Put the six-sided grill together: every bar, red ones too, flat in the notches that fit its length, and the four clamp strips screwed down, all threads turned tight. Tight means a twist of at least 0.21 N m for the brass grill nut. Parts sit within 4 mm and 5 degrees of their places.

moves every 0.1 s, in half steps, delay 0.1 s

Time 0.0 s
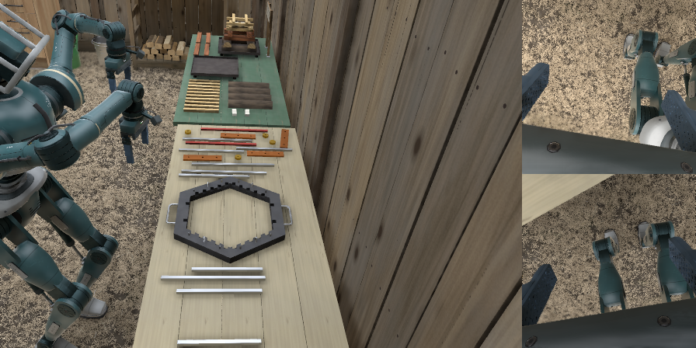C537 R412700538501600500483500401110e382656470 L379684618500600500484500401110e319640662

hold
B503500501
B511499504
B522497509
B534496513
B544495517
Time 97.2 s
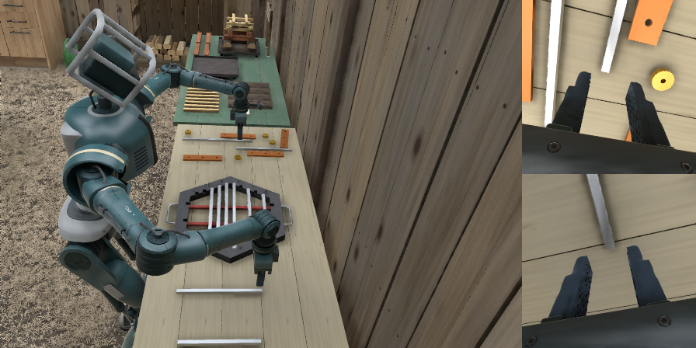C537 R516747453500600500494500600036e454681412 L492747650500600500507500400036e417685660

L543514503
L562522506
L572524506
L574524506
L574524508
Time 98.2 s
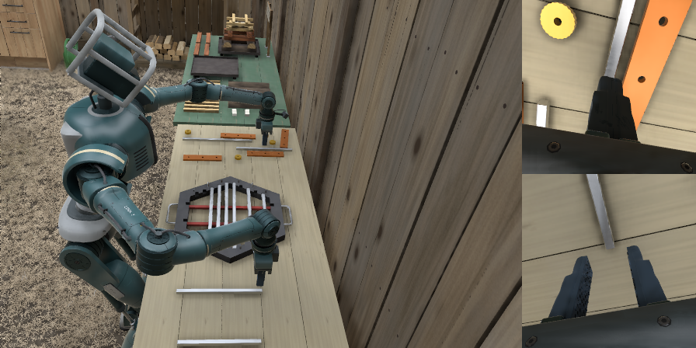C537 R516747453500600500494500600036e454681412 L520758652499600500507500400000e446692644

L500518500
L500508500
R500500500
L501506504
L499506508
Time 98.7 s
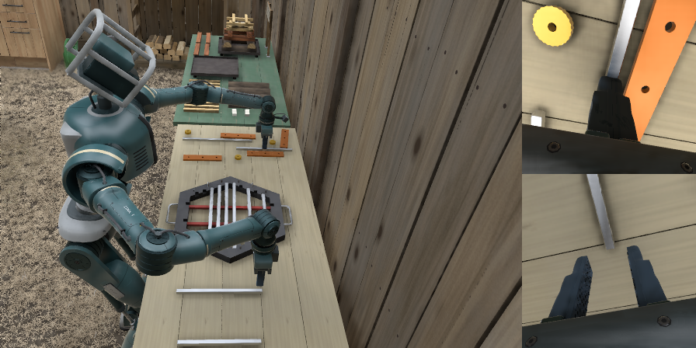C537 R516747453500600500494500600036e454681412 L520762652499600501507501400000e447694643

L500506512
L498506513
L498506511
L498506513
hold
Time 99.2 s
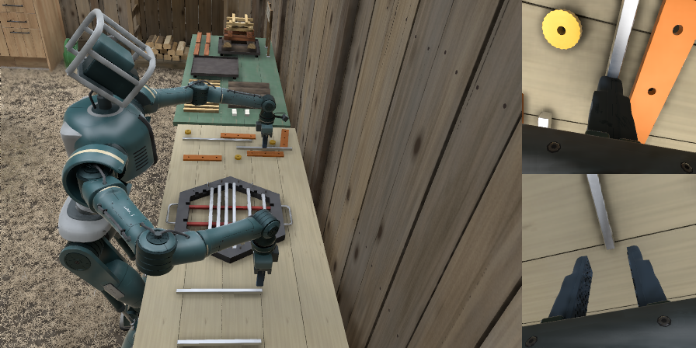C537 R516747453500600500494500600036e454681412 L520762654499600501507501400000e447694643

L499502504
L499484504e499482506
L496458503e490476512
L481432497e470474527
L459426495e453466543
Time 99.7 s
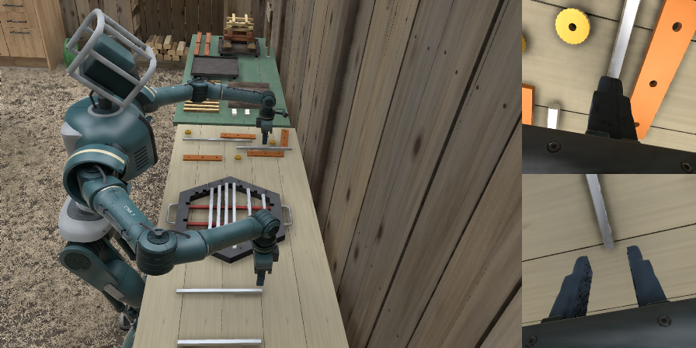C537 R516747453500600500494500600036e454681412 L519755655499600501507501400000e446691644

L436446493e432474550
L417468492498500500536
L411490491
L417504490
L436510491
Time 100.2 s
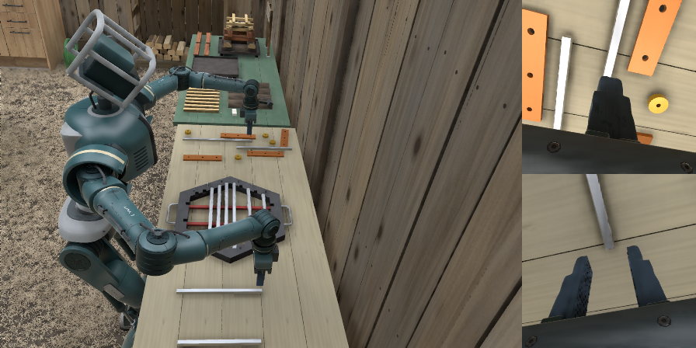C537 R516747453500600500494500600036e454681412 L500745653500600501507501400000e427686657

L454512494498500500500
L475508496
hold
hold
hold
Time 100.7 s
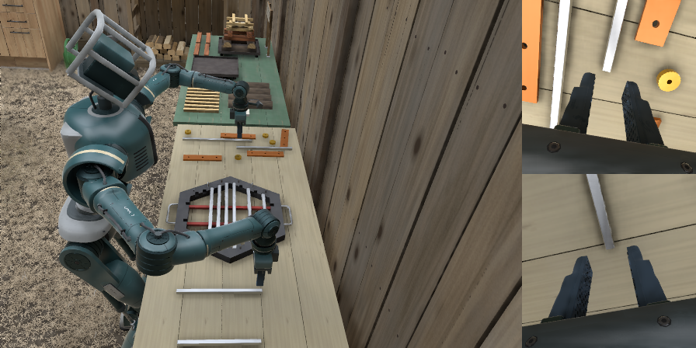C537 R516747453500600500494500600036e454681412 L491747652500600500507500400033e416685660

hold
hold
L521508503500500500487
L543518505
L562526506
L572528506502498500500
